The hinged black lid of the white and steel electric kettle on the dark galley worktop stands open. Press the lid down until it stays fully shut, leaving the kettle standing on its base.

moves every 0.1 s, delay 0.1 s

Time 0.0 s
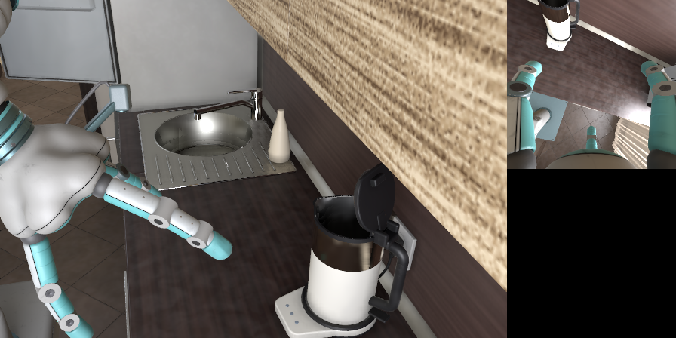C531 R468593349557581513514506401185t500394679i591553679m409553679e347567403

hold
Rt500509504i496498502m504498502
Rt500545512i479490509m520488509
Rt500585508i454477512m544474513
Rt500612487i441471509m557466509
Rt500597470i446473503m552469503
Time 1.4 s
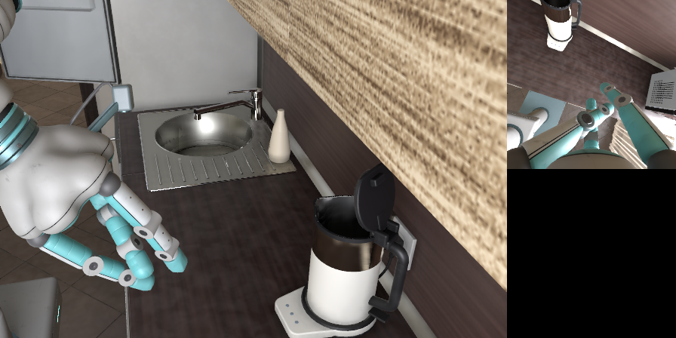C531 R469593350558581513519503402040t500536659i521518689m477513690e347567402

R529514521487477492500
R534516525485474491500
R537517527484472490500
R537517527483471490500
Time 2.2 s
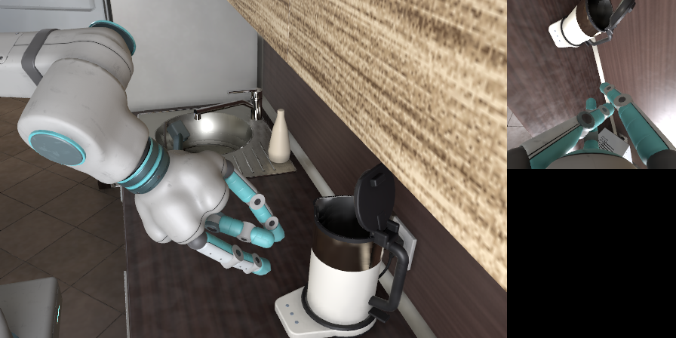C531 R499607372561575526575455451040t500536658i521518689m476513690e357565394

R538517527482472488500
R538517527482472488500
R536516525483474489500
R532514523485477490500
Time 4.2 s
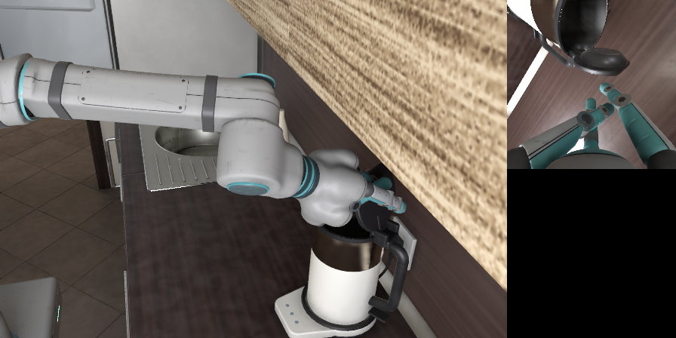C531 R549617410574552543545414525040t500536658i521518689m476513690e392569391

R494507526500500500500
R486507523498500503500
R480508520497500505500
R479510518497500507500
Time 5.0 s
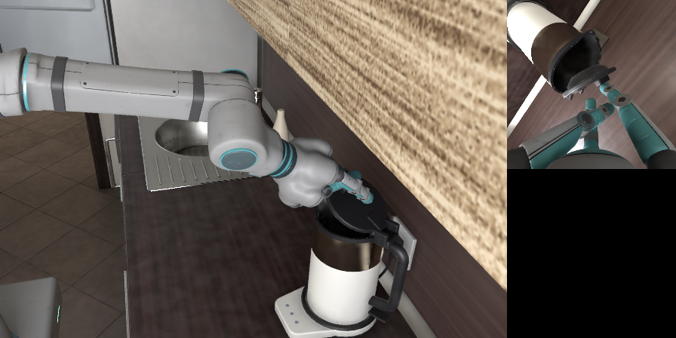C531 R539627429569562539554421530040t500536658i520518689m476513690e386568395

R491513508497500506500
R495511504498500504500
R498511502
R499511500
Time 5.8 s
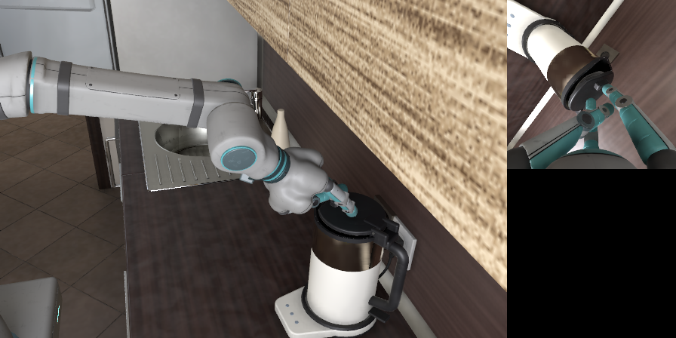C531 R534636432564568536559427533044t500536658i519527690m476513690e385568395

R498518499
R498517500i500487500
R499516500i501485500m500496500
Ri502483500
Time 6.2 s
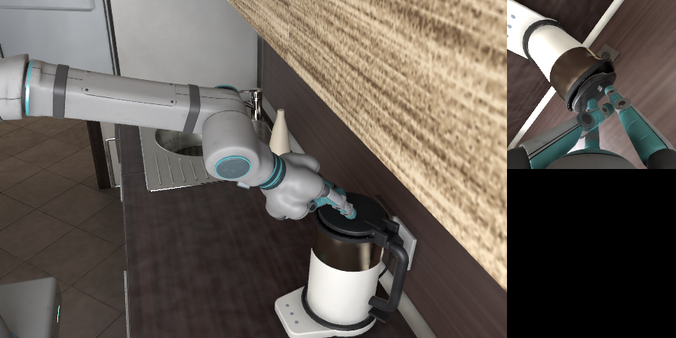C531 R534637431565567537558426533048t500536658i520531690m477516690e384568395

Ri502480499m499494499
Ri502479499m499493499
R499518500i503478499m498493499
R499520500i502476498m498492499
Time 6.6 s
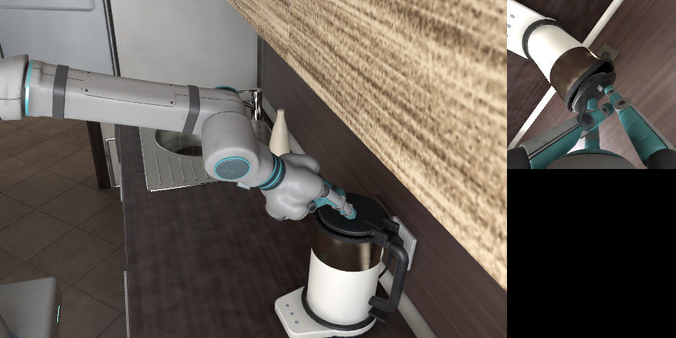C531 R534637431565567537558425533047t500536658i521530690m477516690e385568395

R498522500i502474497
R498524500i501472497m498491499
Ri500470496
R498524501i502469496m498490499
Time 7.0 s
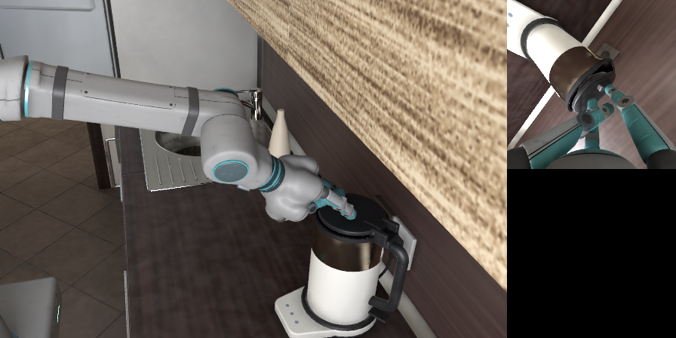C531 R534638431566565537557424532047t500536658i522530690m478516689e384568395

Ri502468496m498489499
Ri499465495m498489499
R499521500i498463494m498489499
R502504502i496464494m497489499
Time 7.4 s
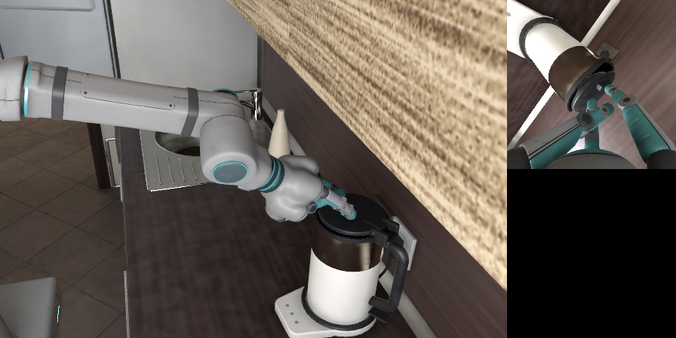C531 R534637431567565537557424531046t500536658i522528690m477514689e384568395

R504487503i495463493m497489499
R501480502i499467493m499497500
R495480498i499475494m502506501
R487482493i495490495m502508501
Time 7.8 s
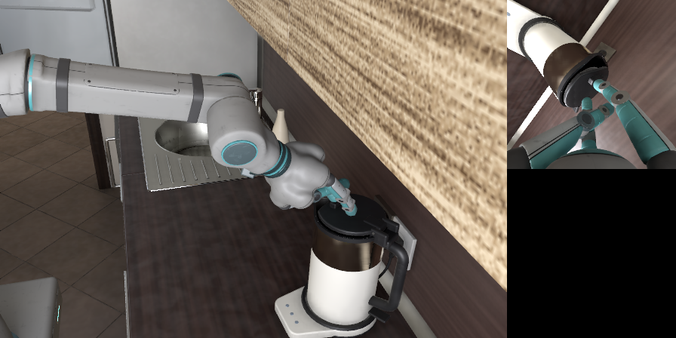C531 R535632432564568536560427533035t500536658i520498686m474504689e386567395

R478483487499500501500i499519505m502507501
R470487482498500502500i498527506
R465491480497500504500i503526507m500501500
R463493478497500505500
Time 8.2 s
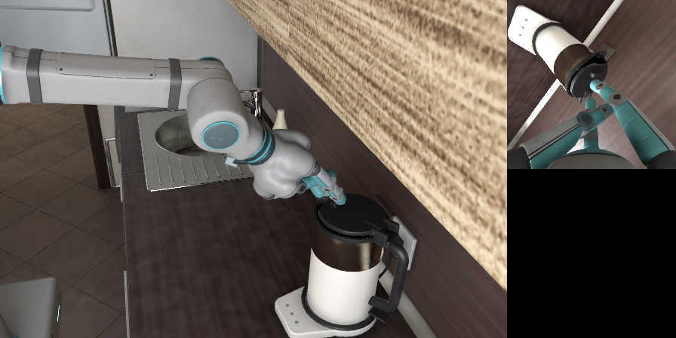C531 R524625426562571535561429535036t500536658i518509688m476513690e373565392

R462495477497500506500i502506501
R462496478497500506500i500502500
R463497479497500506500
R469498482497500505500
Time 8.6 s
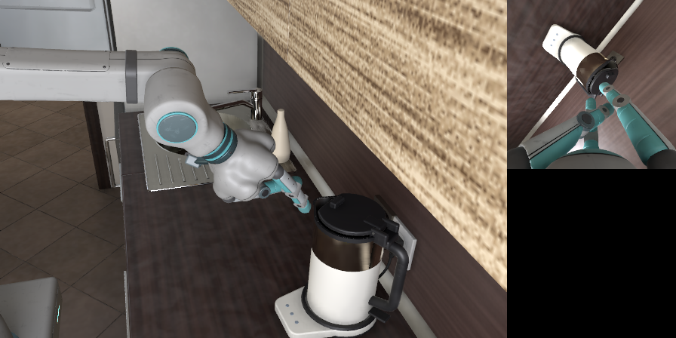C531 R507623416556576532567435537040t500536658i520518690m477512690e359566389

R477499487497500504500
R488500493498500503500
R496500497
hold
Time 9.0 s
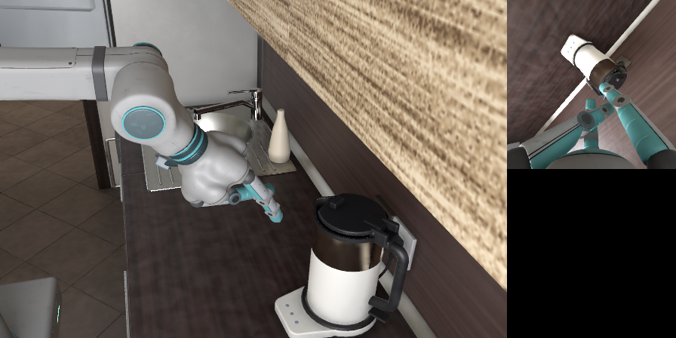C531 R499623412553579530569439539040t500536658i520518690m477512690e355566388

hold
hold
hold
hold
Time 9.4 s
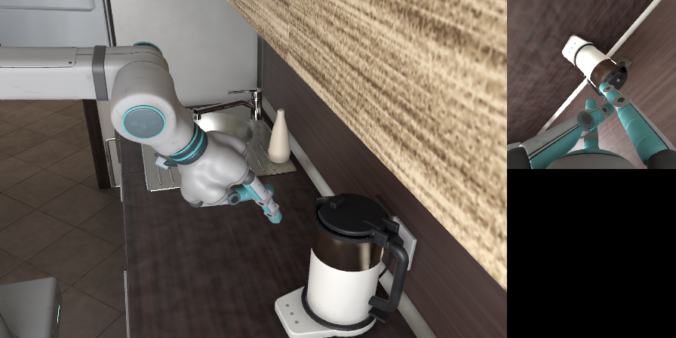C531 R499623411553580529570440539040t500536658i520518690m477512690e355566388

hold
hold
hold
hold
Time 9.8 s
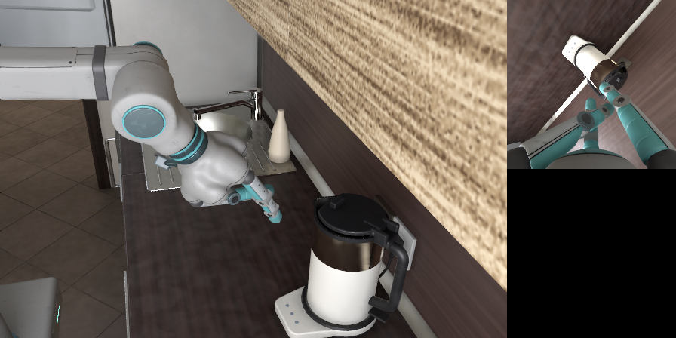C531 R499623412552580529570440539040t500536658i520518690m477512690e355566388

done
